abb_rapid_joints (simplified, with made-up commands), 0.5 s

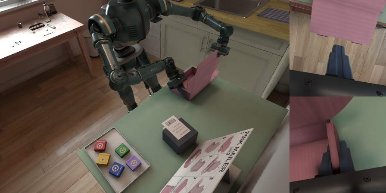R joints 66 24 -91 105 25 -82 86, 513 -47 25, 66 -1 -75, 0 -100 1, 9. L joints 55 58 -58 88 86 -85 -65, 482 318 38, 0 -26 -97, -100 0 0, 0. Torso joints 359. Base. Camera 915 -695 783, -53 46 -71, 70 71 -7
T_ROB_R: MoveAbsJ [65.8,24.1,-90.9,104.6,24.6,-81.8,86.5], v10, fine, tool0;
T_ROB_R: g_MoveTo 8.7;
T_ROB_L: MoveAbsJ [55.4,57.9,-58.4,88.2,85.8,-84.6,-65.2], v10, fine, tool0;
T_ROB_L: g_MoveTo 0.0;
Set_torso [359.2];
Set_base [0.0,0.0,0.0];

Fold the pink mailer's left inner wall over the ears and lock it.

T_ROB_R: MoveAbsJ [65.0,27.4,-90.0,107.0,23.7,-76.5,89.7], v30, fine, tool0;
T_ROB_R: g_MoveTo 0.0;
T_ROB_L: MoveAbsJ [52.6,57.2,-56.3,85.0,91.7,-81.9,-70.2], v30, fine, tool0;
Set_torso [358.1];
Set_base [0.0,-0.1,0.0];
